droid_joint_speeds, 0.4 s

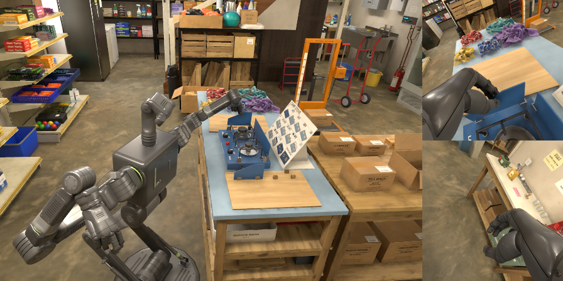R joints 125 110 -57 129 -82 114 -145, 202 -463 244, 0 0 -100, 94 -34 0, 26, tips 15 26 125, 24 67 125, 6 68 125, -10 40 66, -21 39 60. L joints 132 110 -90 88 32 -103 82, 189 805 167, 26 20 -94, 51 -86 -5, 0, tips 15 -39 125, 24 -53 126, 7 -53 126, -10 -41 59, -21 -41 54. Torso joints 236. Base. Camera 705 -914 962, -34 80 -49, 91 41 3

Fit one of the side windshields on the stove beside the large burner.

[0.00, 0.00, 0.00, 0.00, 0.00, 0.00, 0.00, 0.73, 0.000, 0.000, 0.000, 0.000, 0.000, 0.000, 0.000, 0.000, 0.000, 0.000, 0.000, 0.000, 0.000, 0.000, 0.000, -0.01, 0.03, -0.05, 0.02, 0.01, 0.04, 0.04, 0.99, 0.000, 0.000, 0.000, 0.000, 0.000, 0.000, 0.000, 0.000, 0.000, 0.000, 0.000, 0.000, 0.000, 0.000, 0.000, 0.000, 0.000, 0.000, 0.000]
